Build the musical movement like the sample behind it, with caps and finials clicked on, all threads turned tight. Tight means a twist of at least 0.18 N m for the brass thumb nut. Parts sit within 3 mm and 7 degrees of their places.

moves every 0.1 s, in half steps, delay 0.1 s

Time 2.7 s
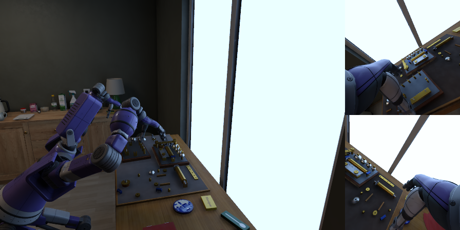C515 R471608520500600500595500530096t515488623i521606624m504606625r487607622e429602453 L399605622500600500405500470096t515512623i521394624m504394625r487393622e339615644

hold
R500496500 L500496500
R498488499e501492503 L498488499e498488499
R498476499e499482502 L498476499e496476498
R498464499e497472503 L498466499e495466497
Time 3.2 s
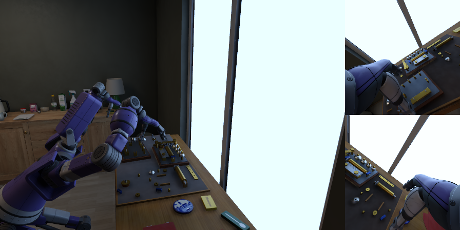C515 R471606520500600500595500530096t515488623i521606624m504606625r487607622e429602454 L399603622500600500405500470096t515512623i521394624m504394625r487393622e339613643

R498458499e496464505 L498458499e499462497
R500452500e493458506 L500452500501500498500e502456496
R500444500501500498500e492454507 L500446500e503452495
R500454500e495460506 L500454500e503458495
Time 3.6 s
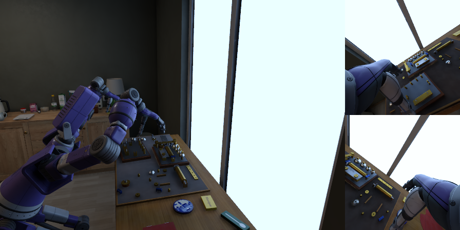C515 R470596520500600500595500530096t515488623i521606624m504606625r487607622e428594455 L399593622501600500404501470096t515512623i521394624m504394625r487393622e339605643

R500464500e495464502 L500462500e499462497
R500464500e495462502 L500464500e497462497
R500462500e495462502 L500462500e499462497
R500462500e496462505 L500462500e499462497
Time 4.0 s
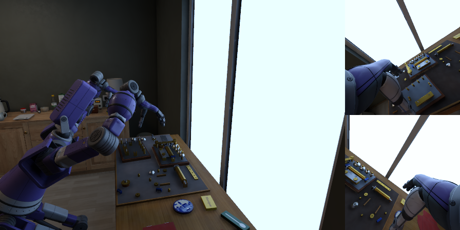C515 R470586520501600500595499530096t515488623i521606624m504606625r487607622e427585456 L399584622501600500404501470096t515512623i521394624m504394625r487393622e339596642

R500462500e496462505 L500462500e499462497
R500460500e496462505 L500460500e502462496
R500460500e494460504 L500460500e499460497
R500464500e495462502 L500464500e497462497
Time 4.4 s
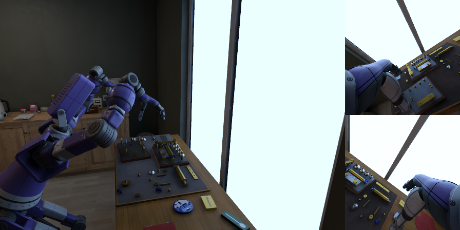C515 R470578520501600500595499530096t515488623i521606624m504606625r487607622e426577456 L399575622501600500404501470096t515512623i521394624m504394625r487393622e339587641

R500466500e497466503 L500466500e499466497
R502462501e496464505 L500462500e501464498
R500460500e495460502 L500460500e499462497
R500462500e496462500 L500462500e496462498
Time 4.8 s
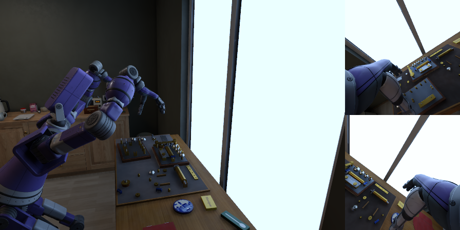C515 R470569520501600500595499530096t515488623i521606624m504606625r487607622e425568457 L399567622501600500404501470096t515512623i521394624m504394625r487393622e339579640

R500456500e494456504 L500456500e499458497
R500458500e494458504 L500458500e500460496
R500462500e495460502 L500462500e501462498
R502470501e496462500 L502468501e496464498
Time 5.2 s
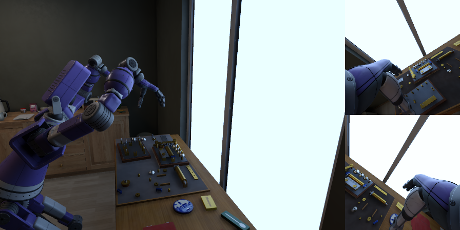C515 R470560520501600500595499530096t515488623i521606624m504606625r487607622e423559458 L399557622501600500405501470096t515512623i521394624m504394625r487393622e338570640

R502476501e495466496 L504476502e491468500
R502488501499500502500e498478499 L502486501499500502500e496480500
R502498501 L502496501
L502500501
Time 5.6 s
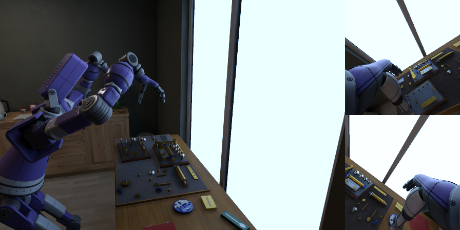C515 R471557520500600500595500530096t515488623i521606624m504606625r487607622e422552457 L399553622500600500404500470096t515512623i521394624m504394625r487393622e337564640

hold
hold
hold
hold
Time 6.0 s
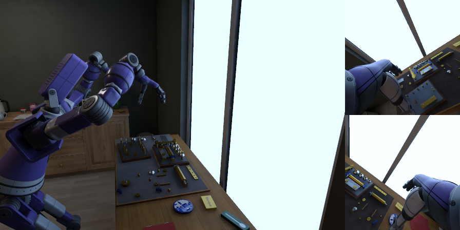C515 R471557520500600500595500530096t515488623i521606624m504606625r487607622e423553457 L399553622500600500404500470096t515512623i521394624m504394625r487393622e338564640

R499498502
R498502504504498502500
R495506506506498505500
R492510512509498509500
R491512516514496513500e500506491
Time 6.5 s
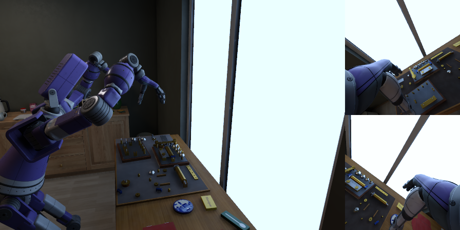C515 R470557521498600502595501531096t515488623i521606624m504606625r487607622e423553457 L399553622500600500404500470096t515512623i521394624m504394625r487393622e338564640

R485514517517494515500e501510487 L500500500
R482514520520494518500e501512487
R478516525523494522500e503516488
R472514527528494526500e504518486
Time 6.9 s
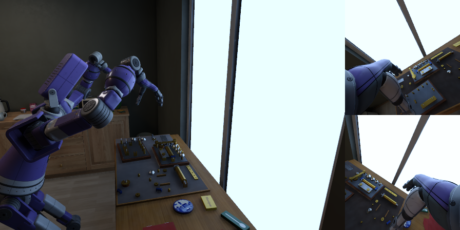C515 R467560526487598514593507535096t515488623i521606624m504606625r487607622e423556455 L399553622500600500404500470096t515512623i521394624m504394625r487393622e338564640

R467512529532496530500e505520485
R465508528534496536500e502522481
R461502526535496538500e501524478
R460494525540498543500e502528477
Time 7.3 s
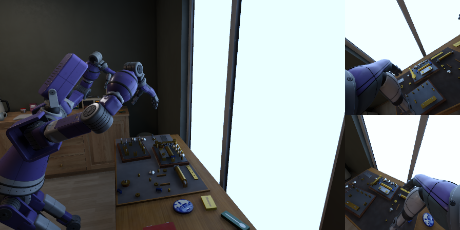C515 R459563533465587535589519541096t515488623i521606624m504606625r487607622e424560452 L399553622500600500404500470096t515512623i521394624m504394625r487393622e338564640

R456484524542498548500e500526476
R459474518541500554500e498528475
R462464511541502559500e498530475
R467454505543502564500e497532474
